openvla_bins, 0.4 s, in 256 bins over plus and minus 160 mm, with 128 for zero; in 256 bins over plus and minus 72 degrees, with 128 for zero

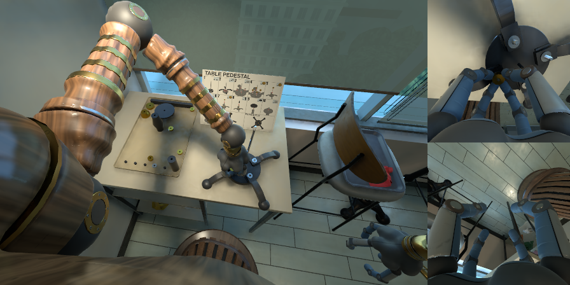R 558 394 660, 0 55 84, -95 -26 17, 80, tips 0 -50 179, 50 0 179, 0 50 179, -50 0 179. L 91 123 849, 9 51 86, 68 -66 32, 21, tips 0 22 179, 22 -7 179, -5 -18 178, -18 -2 177. Base. Camera 1703, 0 -55 -84

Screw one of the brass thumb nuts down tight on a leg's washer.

128 128 128 128 128 128 104 128 128 128 128 128 128 128 128 128 128 128 128 128 128 128 128 128 128 39 128 135 129 136 127 130 127 120 130 122 128 129 128 128 128
